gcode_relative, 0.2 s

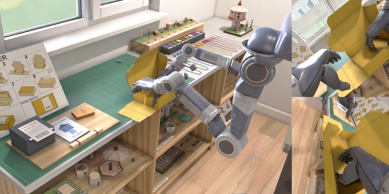R 570 -38 777, 2 0 -100, 49 87 1, 43, tips 13 21 124, 21 78 125, 4 79 125, -12 79 122, -28 81 109. L 536 159 849, 31 -13 -94, -93 17 -33, 81, tips 15 1 124, 21 -95 125, 4 -95 125, -13 -96 122, -28 -96 106. Base. Camera -199 1167 1572, 51 -70 -50, -78 -62 6

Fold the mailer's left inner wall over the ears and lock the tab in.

T1 G91 G1 X0.3 Y0.0 Z-0.2 A0.0 B0.0 C0.0 S57.0
T1 M100 (thumb) -0.2 -2.2 -0.8
T2 G91 G1 X-1.2 Y5.1 Z-4.9 A0.4 B-1.7 C-1.4 S90.9
T2 M100 (thumb) -0.1 3.9 0.0
T2 M100 (index) 0.0 -4.6 0.1
T2 M100 (middle) 0.0 -4.7 0.0
T2 M100 (ring) 0.0 -4.0 0.1
T2 M100 (little) 0.0 -3.0 -1.3
